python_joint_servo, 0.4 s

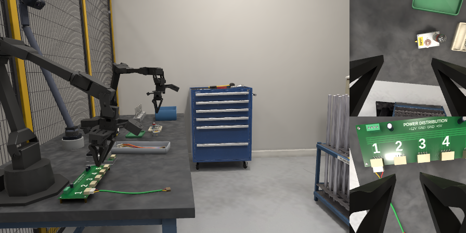R joints -1 -11 130 1 71 0, 287 -474 908, -17 1 -98, 3 100 1, 33. L joints 42 27 66 3 88 44, 412 138 969, -5 -3 -100, -3 100 -2, 66. Camera 530 -1205 1161, -2 99 -17, 100 2 -4
right.servo_j([-0.026, -0.195, 2.270, 0.009, 1.242, 0.003])
right.gripper.move(0.033)
left.servo_j([0.734, 0.469, 1.156, 0.055, 1.540, 0.765])
left.gripper.move(0.066)

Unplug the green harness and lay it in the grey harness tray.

right.servo_j([-0.226, -0.093, 2.284, -0.041, 1.154, -0.205])
